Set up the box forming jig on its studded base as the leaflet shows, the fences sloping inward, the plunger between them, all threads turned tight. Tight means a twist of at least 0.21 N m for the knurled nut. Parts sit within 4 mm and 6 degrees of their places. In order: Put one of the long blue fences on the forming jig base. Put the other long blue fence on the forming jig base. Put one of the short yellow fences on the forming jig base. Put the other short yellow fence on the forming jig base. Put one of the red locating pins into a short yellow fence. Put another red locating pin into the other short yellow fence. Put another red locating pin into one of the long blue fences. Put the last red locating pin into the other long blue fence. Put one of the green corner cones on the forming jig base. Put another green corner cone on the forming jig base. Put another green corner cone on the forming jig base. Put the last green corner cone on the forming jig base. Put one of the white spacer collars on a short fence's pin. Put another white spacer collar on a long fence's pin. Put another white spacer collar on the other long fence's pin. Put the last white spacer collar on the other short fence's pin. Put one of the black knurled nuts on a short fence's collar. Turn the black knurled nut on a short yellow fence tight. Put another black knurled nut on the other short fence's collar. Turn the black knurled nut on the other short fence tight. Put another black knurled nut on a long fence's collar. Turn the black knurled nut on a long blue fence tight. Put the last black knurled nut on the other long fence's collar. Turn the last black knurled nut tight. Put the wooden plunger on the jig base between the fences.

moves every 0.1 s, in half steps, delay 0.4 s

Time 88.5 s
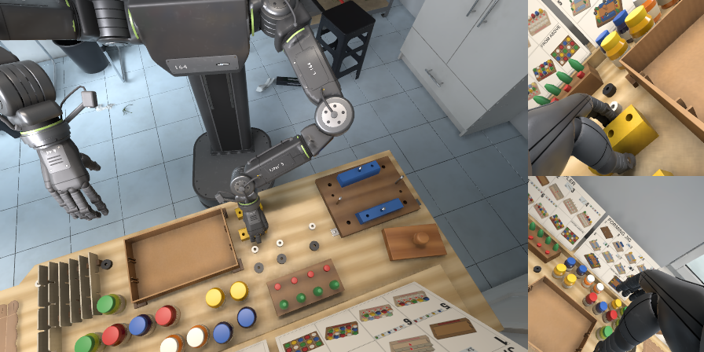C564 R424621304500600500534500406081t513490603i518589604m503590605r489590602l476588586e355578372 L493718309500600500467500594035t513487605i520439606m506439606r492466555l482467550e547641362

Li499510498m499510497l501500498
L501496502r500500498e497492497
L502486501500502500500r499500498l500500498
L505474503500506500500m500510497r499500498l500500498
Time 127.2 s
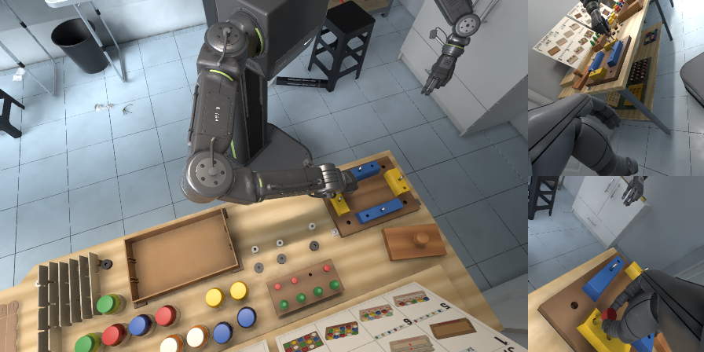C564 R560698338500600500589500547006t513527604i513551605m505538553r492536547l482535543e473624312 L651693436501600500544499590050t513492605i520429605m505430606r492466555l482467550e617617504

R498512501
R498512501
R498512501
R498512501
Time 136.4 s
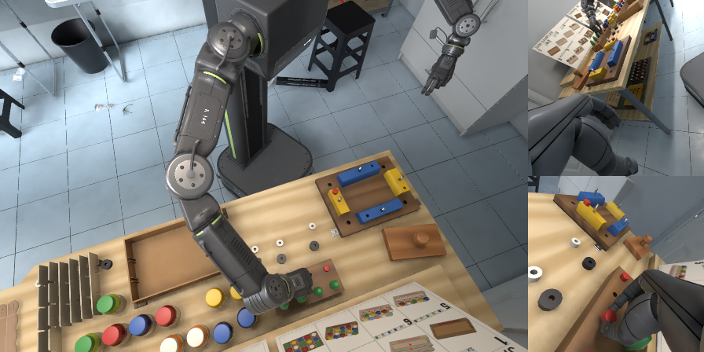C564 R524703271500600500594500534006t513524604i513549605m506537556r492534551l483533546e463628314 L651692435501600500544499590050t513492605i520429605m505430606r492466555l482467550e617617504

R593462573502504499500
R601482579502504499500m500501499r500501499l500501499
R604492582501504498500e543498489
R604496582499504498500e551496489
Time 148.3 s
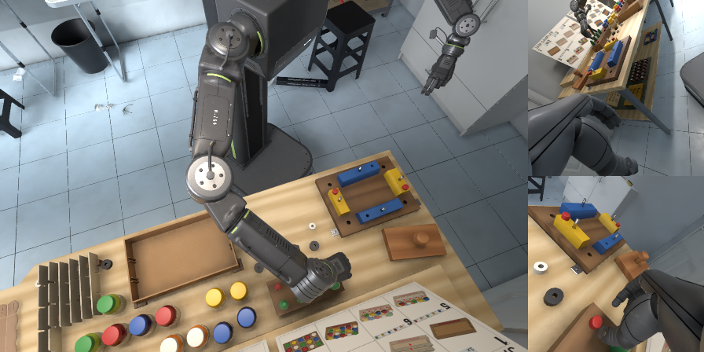C564 R547698279500600500590500543018t513518604i513561606m505536562r492533555l482532550e475629312 L651692436501600500544499590050t513492605i520429605m505430606r492466555l482467550e617617504

R499508502
hold
hold
R498500501t500505500i500494500
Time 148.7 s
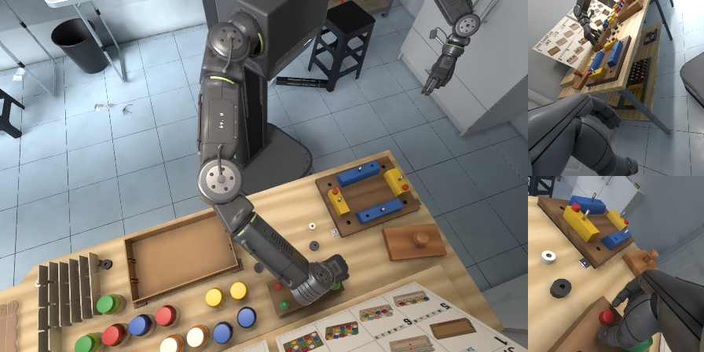C564 R547706279500600500588500547018t513518604i513561606m505536562r492533555l482532550e478633313 L651692436501600500544499590050t513492605i520429605m505430606r492466555l482467550e617617504

hold
Ri500493500
Rt500504500i501492499
Rt500504500i501492499
Ri501493499
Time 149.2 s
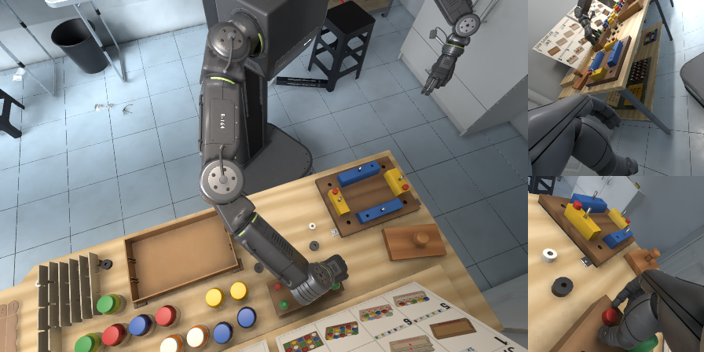C564 R547707279500600500588500547017t513519604i512561606m505536562r492533555l482532550e479634314 L651692436501600500544499590050t513492605i520429605m505430606r492466555l482467550e617617504

Rt499500500i500499500
Rt500504499i500495499m500500499l500501499
Rt501510497i501490497m500500498r500500498l500500498
Rt501513496i502487495m500500497
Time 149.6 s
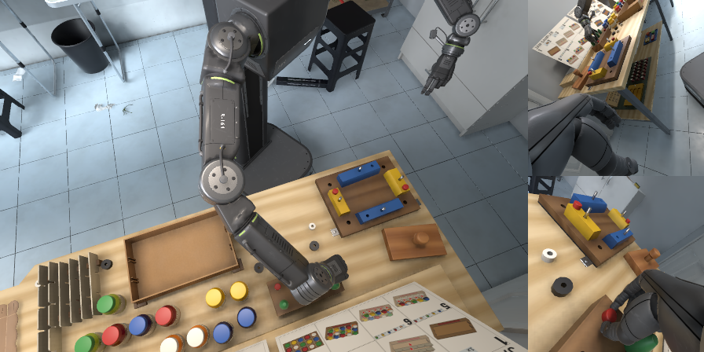C564 R547707279500600500588500547008t513524604i513553605m505536562r492533555l482532550e479634314 L651693436501600500544499590050t513492605i520429605m505430606r492466555l482467550e617617504

Rm500500497r500500497l501500498
R498496501t501513496i502487495m500500497l501500498
R498488501m500500497r500500498
R498474501i502488496r500500498l500500498
R499450502m500500497r500500498l500500498e488470493
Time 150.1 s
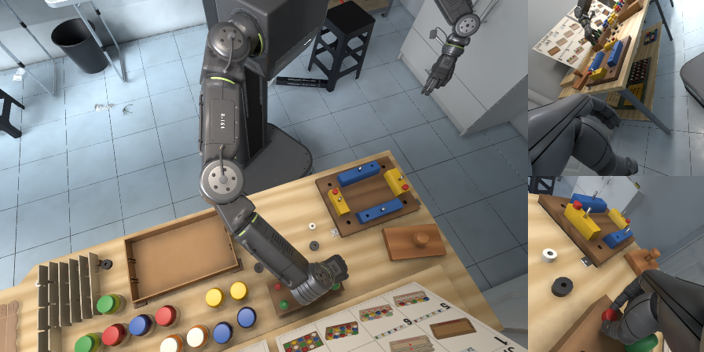C564 R547707279500600500588500547005t513526604i513551605m505536560r492533554l482533549e479634314 L651692436501600500544499590050t513492605i520429605m505430606r492466555l482467550e617617504

R499424502
R516420521i502487496m500500498r500500498l500501498
R545434552
R570458579m500501498r500501498
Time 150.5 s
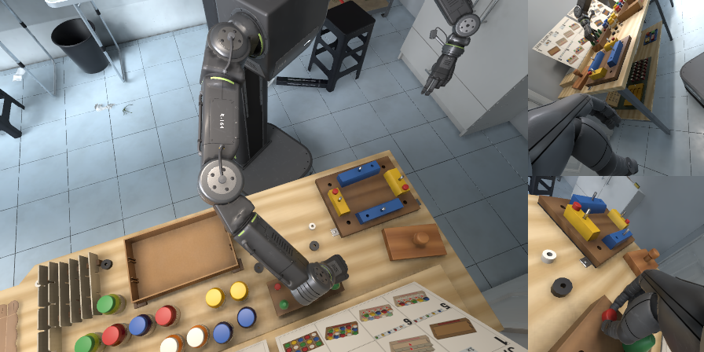C564 R547705279500600500588500547005t513526604i513551605m505537557r492533551l483533546e478633313 L651693436501600500544499590050t513492605i520429605m505430606r492466555l482467550e617617504

R585478596e528484495
R588490601
R589494603
R588498601r499501499l500501499
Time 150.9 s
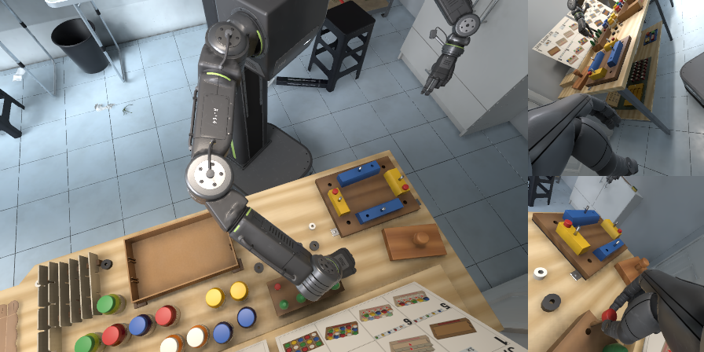C564 R550693283500600499588500547005t513526604i513551605m505537554r492533549l482534544e474626312 L651692436501600500544499590050t513492605i520429605m505430606r492466555l482467550e617617504

R585502598
R576510586e564502506
R559518569
R537520548
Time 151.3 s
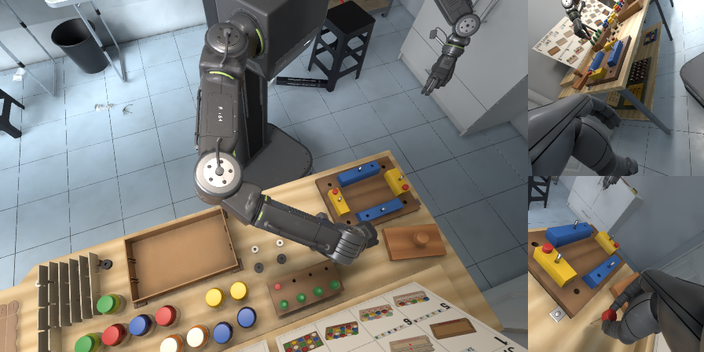C564 R566690300500600499588501547006t513526604i513551605m505538553r492534548l482534544e480624311 L651693436501600500544499590050t513492605i520429605m505430606r492466555l482467550e617617504

R517512527
R504504509
hold
hold
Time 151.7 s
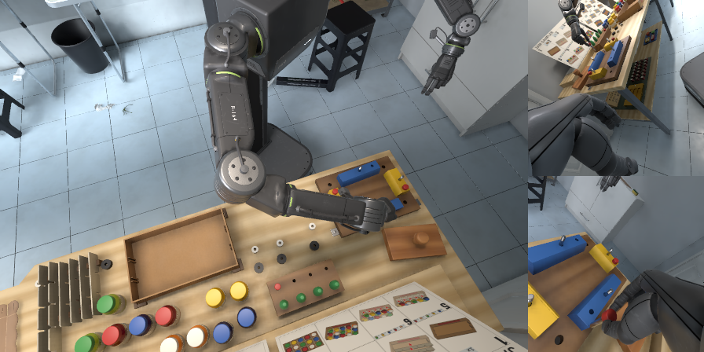C564 R580692315500600500588501547006t513526604i513551605m505538553r491535547l482535543e491625312 L651692436501600500544499590050t513492605i520429605m505430606r492466555l482467550e617617504

hold
hold
hold
R496498499
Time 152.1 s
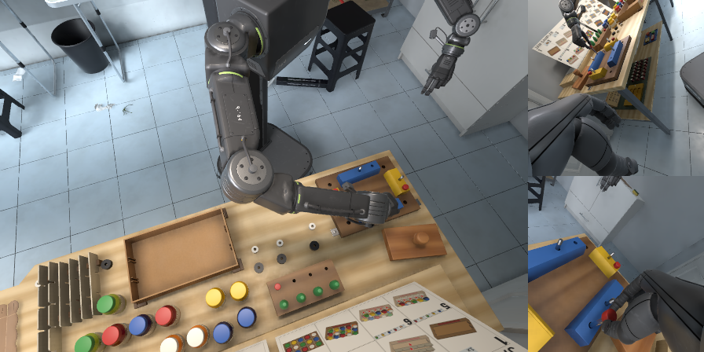C564 R582694319500600500588500547006t513526604i513551605m505538553r491535547l482535543e493626313 L651692436501600500544499590050t513492605i520429605m505430606r492466555l482467550e617617504

hold
hold
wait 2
R501500502
R502502501
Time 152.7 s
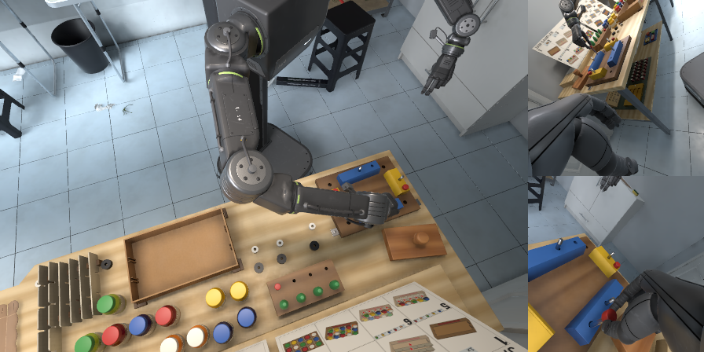C564 R582694318500600500588500547006t513526604i513551605m505538553r491535547l482535543e493626313 L651693436501600500544499590050t513492605i520429605m505430606r492466555l482467550e617617504

R502502501
R501502502
R498502501
R498502501
R498502501
R498502501
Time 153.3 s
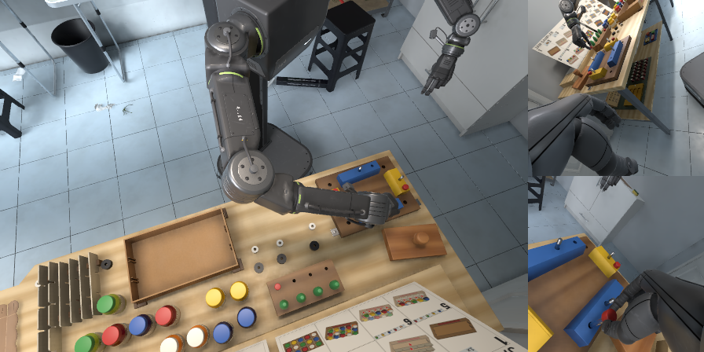C564 R583694319500600500588500547006t513526604i513551605m505538553r491535547l482535543e494626313 L651693436501600500544499590050t513492605i520429605m505430606r492466555l482467550e617617504

R498502501
R498502501
R498502501t502512496r500501500
R498502501
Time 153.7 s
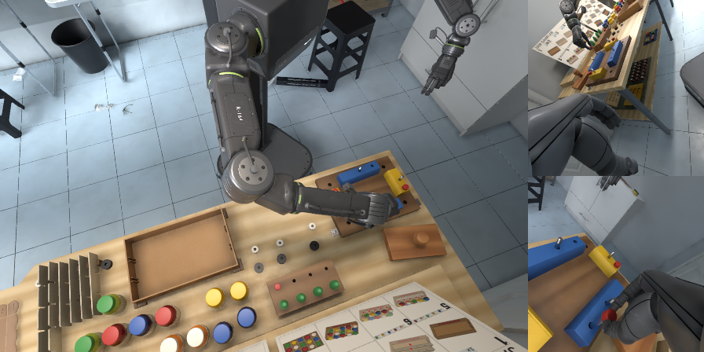C564 R583695319500600500588500547006t513526604i513551605m505538553r491535547l482535543e494626313 L651693436501600500544499590050t513492605i520429605m505430606r492466555l482467550e617617504

R498504501
R496506501
R496508501
R496510501
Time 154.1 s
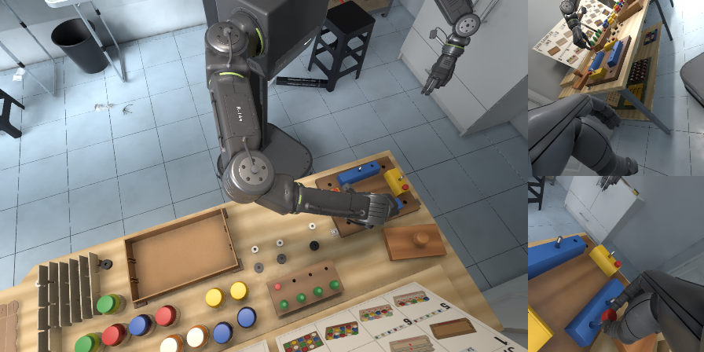C564 R583695318500600500588500547006t513526604i513551605m505538553r491535547l482535543e494627313 L651693436501600500544499590050t513492605i520429605m505430606r492466555l482467550e617617504

R498512501
R498512501
R498512501
R498512499
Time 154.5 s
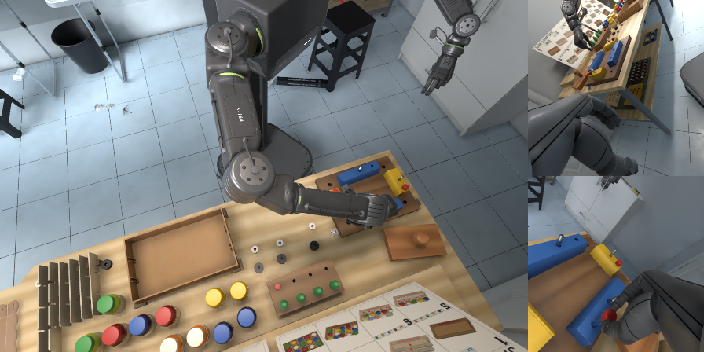C564 R583697319500600500588500547006t513526604i513551605m505538553r491536547l482535543e494627313 L651693436501600500544499590050t513492605i520429605m505430606r492466555l482467550e617617504

R496512499501500498500
R496512499
R498512501
R498512501
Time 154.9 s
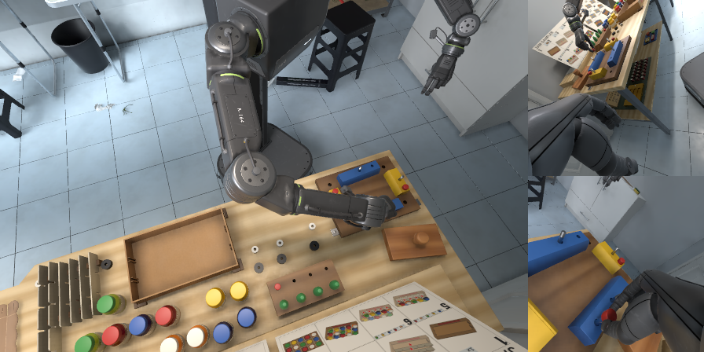C564 R583699319500600500588500547006t513526604i513551605m505538553r491536547l482535543e494629313 L651693436501600500544499590050t513492605i520429605m505430606r492466555l482467550e617617504

R498512501
R498512501
R498512501
R498512501
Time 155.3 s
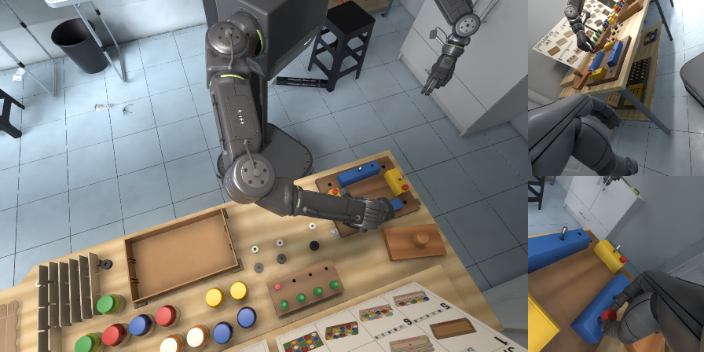C564 R583701318501600501588499547006t513526604i513551605m505538553r491536547l482535543e494630314 L651692436501600500544499590050t513492605i520429605m505430606r492466555l482467550e617617504

R498510501
R498508501
R498506501
hold
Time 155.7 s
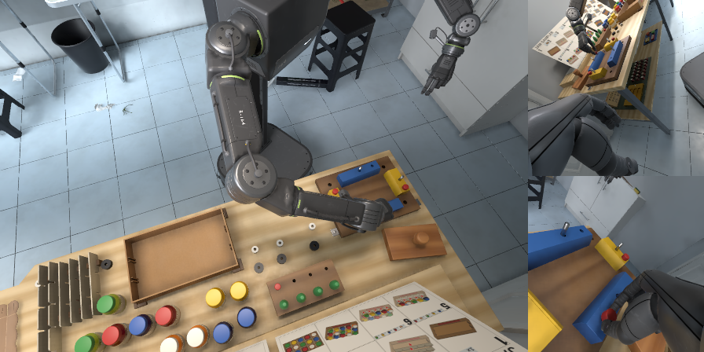C564 R583704318501600501588499547006t513526604i513551605m505538553r491536547l482535543e495632314 L651693436501600500544499590050t513492605i520429605m505430606r492466555l482467550e617617504

R496502501
R498498501
hold
hold
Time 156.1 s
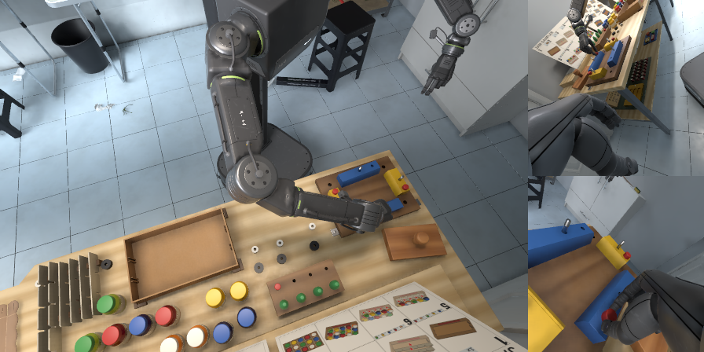C564 R583705318501600501588499547006t513526604i513551605m505538553r491536547l482535543e495633315 L651692436501600500544499590050t513492605i520429605m505430606r492466555l482467550e617617504

hold
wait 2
Rt500508498i501491497
Rt500502500i500498500
Rt500499500i500501500
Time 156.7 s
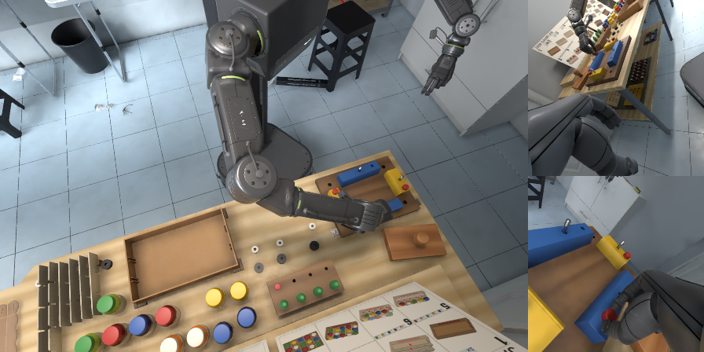C564 R583705318501600500588499547006t513526604i513551605m505538553r491536547l482535543e495633315 L651693436501600500544499590050t513492605i520429605m505430606r492466555l482467550e617617504

R496500501t500499500i500501500
Rt500498500i500502500
Ri500502500
Rt500494500i499509500m500500502r500500501l500500501
Ri500510499m500498503r500499504l501498502
Rt500495500i500510499m500499506r500499503l500499504
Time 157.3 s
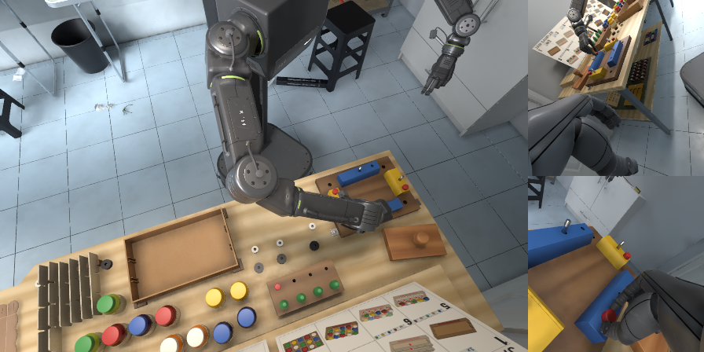C564 R583705318501600500588499547008t513524604i513552606m505538553r491536547l482535543e495633315 L651693436501600500544499590050t513492605i520429605m505430606r492466555l482467550e617617504

Ri500505499m500500505r500499505l500499503
R498492499t500499500i500499500m500500505r500499504
R495476497m500500504r500499504l500500501
R483462490500502500500t500501500r500500502l500500501
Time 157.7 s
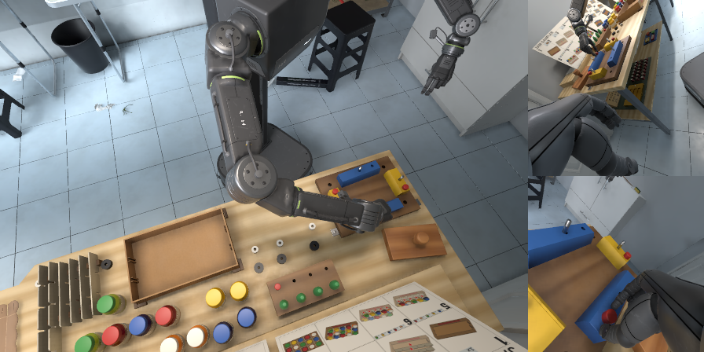C564 R583705318501600501588499547016t513519604i512559605m505537555r492535549l482534544e495633315 L651693436501600500544499590050t513492605i520429605m505430606r492466555l482467550e617617504

R453462471l500500501
R425468449500504500500r500500501l500500501
R404478432500506500500l500500501
R394488424500506500500l500500501e416486495
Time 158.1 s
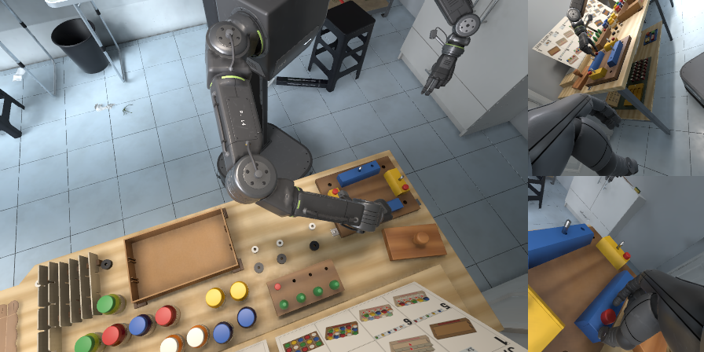C564 R583704318501600500588499547019t513517604i513562605m505536561r492534554l482533547e495632314 L651693436501600500544499590050t513492605i520429605m505430606r492466555l482467550e617617504

R389494422501506502500l501500502e419486500
R389496422501506502500e428486502
R389496422501506502500
R389496422500506500500
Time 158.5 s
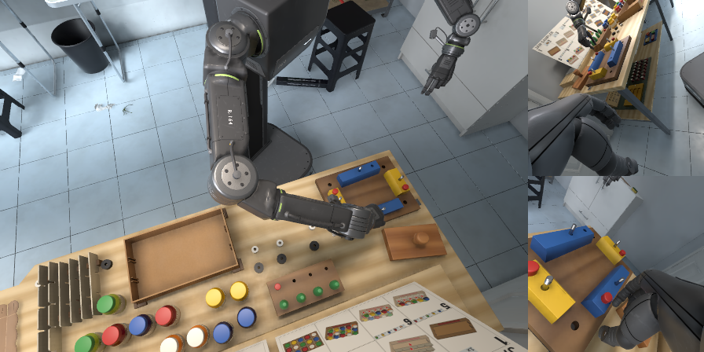C564 R572698311501600500589499545018t513518604i513561605m505536562r492534555l482533548e483629312 L651693436501600500544499590050t513492605i520429605m505430606r492466555l482467550e617617504

R389494422
R389496422500504500500
R389496422501506502500
R391496423499506502500
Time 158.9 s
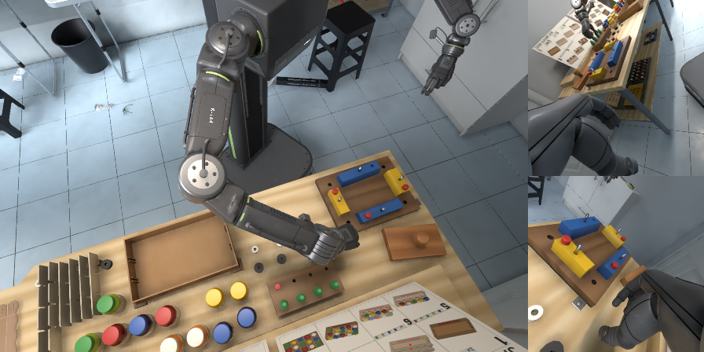C564 R552697296501600500591499541018t513518604i513561605m505536562r492534556l482533550e469627313 L651693436501600500544499590050t513492605i520429605m505430606r492466555l482467550e617617504

R395496428499506502500
R404496434e489496505
R422496446500504500500e500496500
R444496461
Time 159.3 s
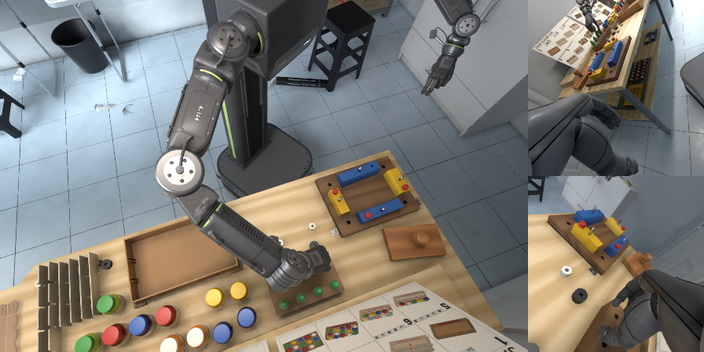C564 R532697282501600500592499539018t513518604i513561605m505536562r492534556l482533550e459626315 L651692436501600500544499590050t513492605i520429605m505430606r492466555l482467550e617617504

R470498479
hold
hold
hold
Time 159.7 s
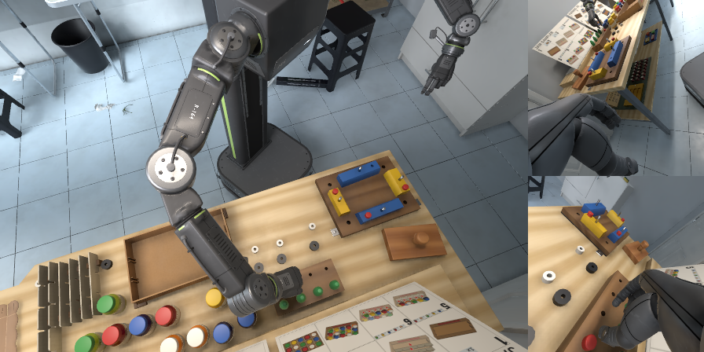C564 R515696270501600500593499536018t513518604i513561605m505536562r492534556l482533550e456625316 L651692436501600500544499590050t513492605i520429605m505430606r492466555l482467550e617617503

hold
hold
hold
R501498504
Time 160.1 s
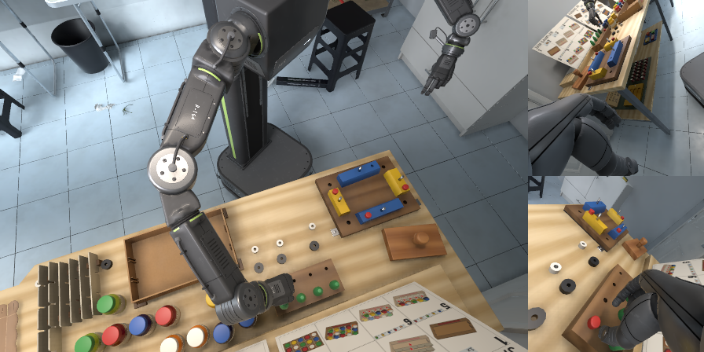C564 R511696267501600500594499535018t513518604i513561605m505536562r492534556l482533550e456625316 L651692435501600500544499590050t513492605i520429605m505430606r492466555l482467550e617617503

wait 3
R498514501
R499528502
R501542502
R501546502
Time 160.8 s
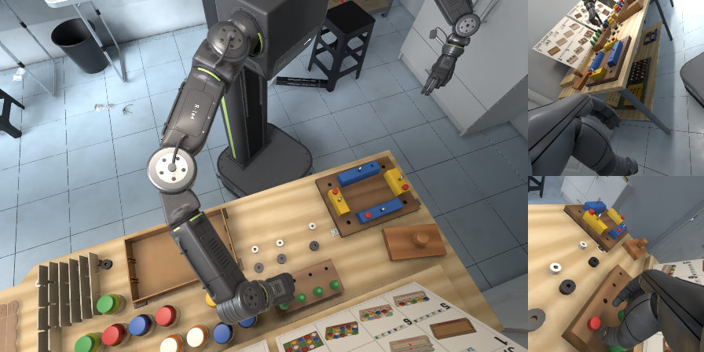C564 R511696267500600500593500535018t513518604i513561605m505536562r492534556l482533550e456625316 L651692436501600500544499590050t513492605i520429605m505430606r492466555l482467550e617617503

R501542502
R499532502
R498518501
hold
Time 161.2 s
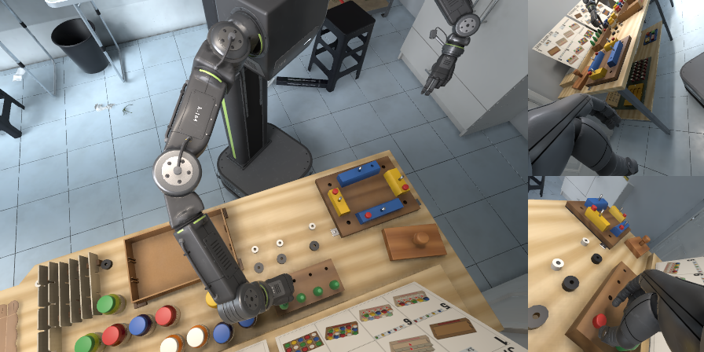C564 R511702267500600500593499536018t513518604i513561605m505536562r492534556l482533550e458627316 L651692436501600500544499590050t513492605i520429605m505430606r492466555l482467550e617617503

hold
hold
Rt500502500i500499500
Rt500504500i500497500
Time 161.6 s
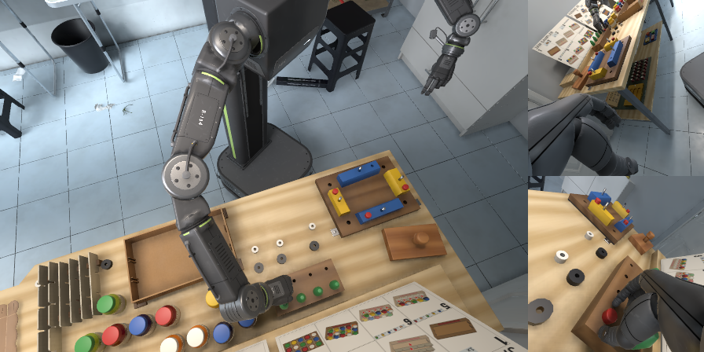C564 R511707267501600500594499535018t513518604i513561605m505536562r492534556l482533550e461631316 L651692435501600500544499590050t513492605i520429605m505430606r492466555l482467550e617617503

hold
Rt500505500i500496500
R501500502500500500500t500505500
Rt500505500i500497501
Rt500505500i500497501
Rt500505500i500496500
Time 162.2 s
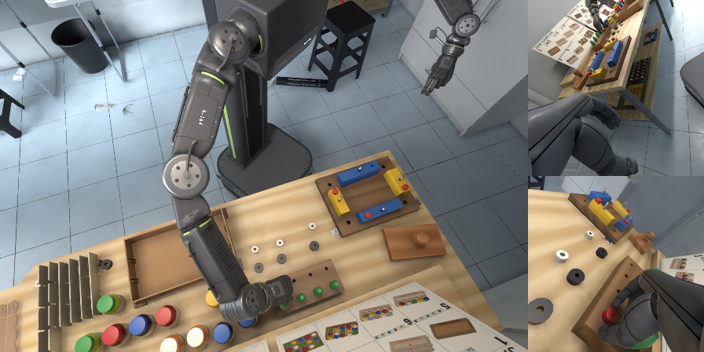C564 R511707267500600500594500535015t513520605i513559605m505536562r492534556l482533550e461631316 L651692436501600500544499590050t513492605i520429605m505430606r492466555l482467550e617617503

Rt499505500i500494500
Rt500500499i501493500
hold
Rt501507498i501494498r500500499
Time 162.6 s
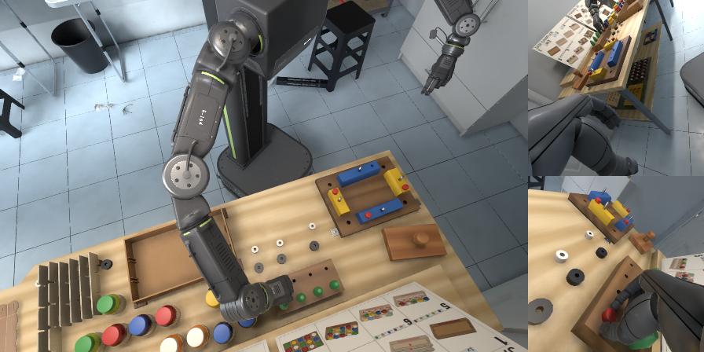C564 R512707267500600500594500535009t513524605i513556606m505536562r492534556l482533550e461631315 L651692436501600500544499590050t513492605i520429605m505430606r492466555l482467550e617617503

Rt501513497i501490496m500500498r500500498l500500498
Rt502517496i502487495m500500497r500500497
Rt501515496
R498500501m500500497r500500498l501500498
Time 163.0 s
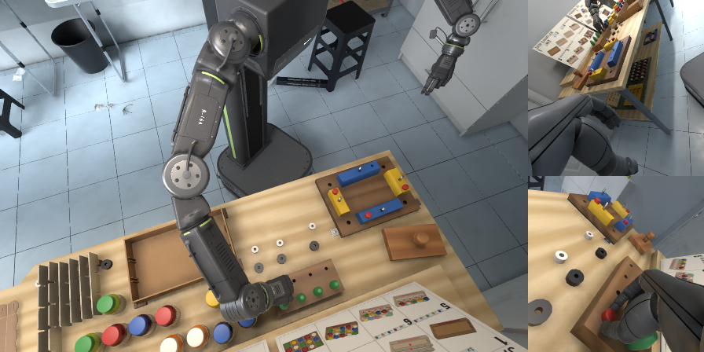C564 R512707267500600500594500535007t513524605i513552607m505536562r492534556l482533550e461631315 L651692436501600500544499590050t513492605i520429605m505430606r492466555l482467550e617617503

R499496502i502487495r500500498
R499484502m500500497r500500498l500500498
R498468501
R498442501m500500497r500500498l500500498
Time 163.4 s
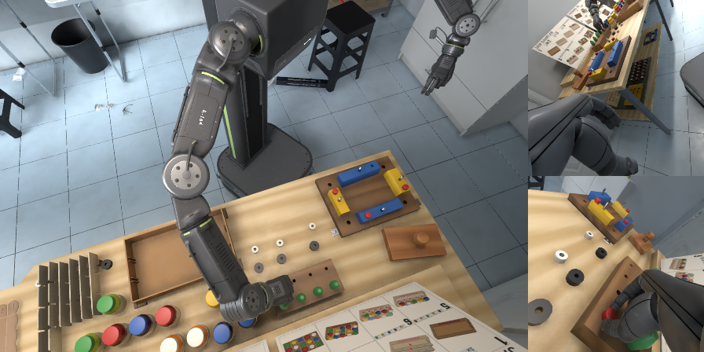C564 R512707267500600500594500535005t513527605i513552606m505536560r492534553l482533548e461631315 L651692436501600500544499590050t513492605i520429605m505430606r492466555l482467550e617617503

R502420506
R519410524t501512496i502489496m500500498r500500498l500501498
R537414548500498500500t501510497i502490497m500501498r500501498
R560436571t501512496i502489496
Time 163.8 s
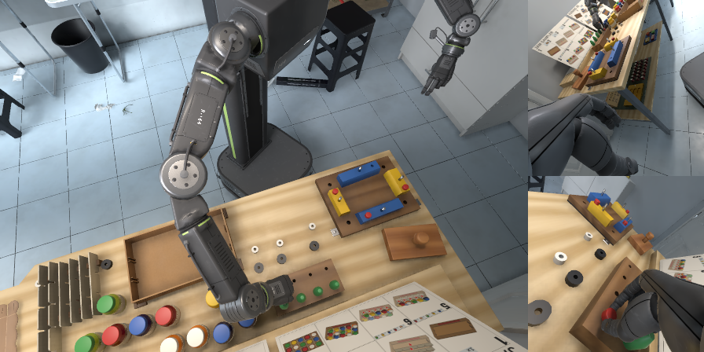C564 R512705267500600500594500535005t513527605i513552605m505537557r492533551l482533546e460630316 L651692435501600500544499590050t513492605i520429605m505430606r492466555l482467550e617617503

R575460588502496499500t501513496i501487496l500501499
R583482596502496499500r500501499e499488498
R584492600502496499500
R584496602502496499500i502486495
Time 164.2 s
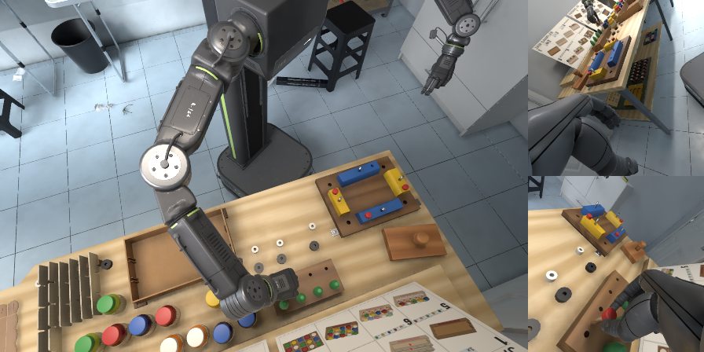C564 R514690271500600499593500536005t513527605i513552605m506537554r492534549l482534544e453623317 L651692435501600500544499590050t513492605i520429605m505430606r492466555l482467550e617617503

R584498602501496498500r499501499
R584500602501496498500
R584498602501496498500
R584498600500496500500e554506484
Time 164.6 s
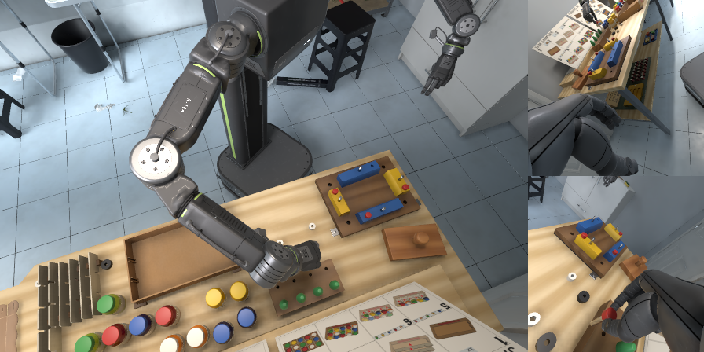C564 R528685286499600499593501538005t513527604i513552606m506538553r492535547l482535543e451620317 L651692436501600500544499590050t513492605i520429605m505430606r492466555l482467550e617617503

R584498600500496500500e564506483
R584498600e572504483
R584498600501496498500
R584498600
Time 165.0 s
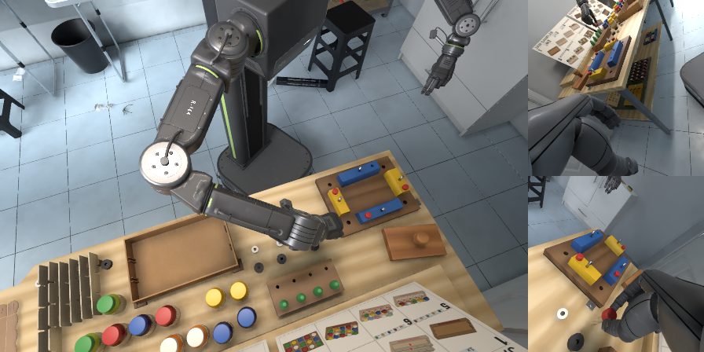C564 R544685304500600500592500540005t513527605i513552605m506538553r491536547l482535543e456621315 L651692436501600500544499590050t513492605i520429605m505430606r492466555l482467550e617617503

R584496600499496498500
R584498600499496498500
R583498598e600510503
R581500599502496499500e606508510
